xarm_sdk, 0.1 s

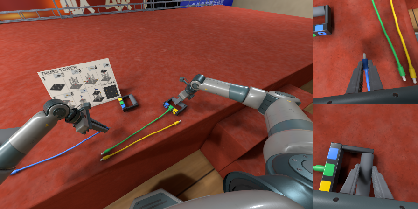R 676 -363 20, 38 18 -91, 43 -90 0, 33. L 565 151 59, 8 -42 -90, -98 -20 0, 14. Base. Camera 131 -25 642, 66 -21 -72, -30 -95 0
right.set_servo_cartesian([676.3, -363.3, 19.9, 179.8, -25.1, 25.8])
right.set_gripper_position(218)
left.set_servo_cartesian([565.5, 151.0, 59.4, 179.8, -25.6, -78.3])
left.set_gripper_position(90)
base.move(0.0, 0.0, 0.0)

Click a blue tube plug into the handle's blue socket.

right.set_servo_cartesian([676.3, -363.5, 19.7, 179.9, -25.0, 25.7])
right.set_gripper_position(152)
left.set_servo_cartesian([578.8, 79.6, 60.1, 179.9, -25.7, -75.5])
left.set_gripper_position(1)
base.move(0.0, -0.1, 0.0)
